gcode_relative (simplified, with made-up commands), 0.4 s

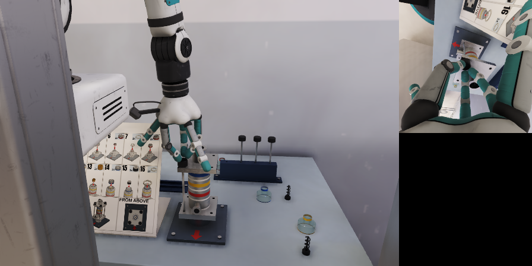R 342 -167 226, 6 -6 -100, 81 -58 8, 10, tips 0 -14 148, 113 -36 129, 7 12 149, -7 9 147, -112 -37 130. Base. Camera -326 -287 520, 94 11 -34, 11 -99 -1

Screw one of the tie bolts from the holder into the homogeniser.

G91 G1 X0.0 Y0.6 Z0.6 A-1.6 B2.6 C41.3 S5.5
M100 (thumb) 0.0 6.0 -3.5
M100 (middle) -0.5 -4.2 -2.3
